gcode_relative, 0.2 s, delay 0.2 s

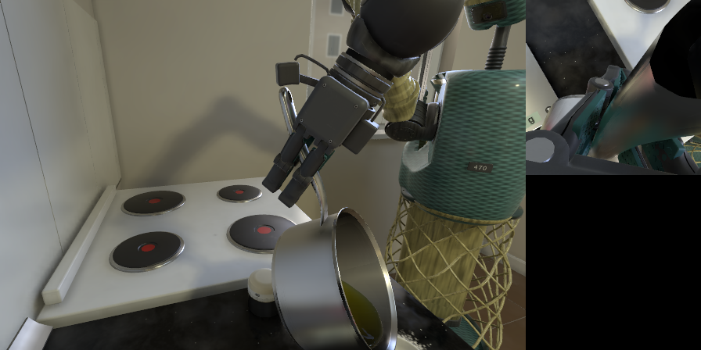R 892 -359 234, 1 -51 -86, -100 0 -1, 2. Camera 1214 -228 361, -85 -43 -31, -46 89 1

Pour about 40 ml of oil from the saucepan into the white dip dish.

G91 G1 X0.6 Y6.7 Z3.7 A-2.0 B0.2 C0.0 S0.0
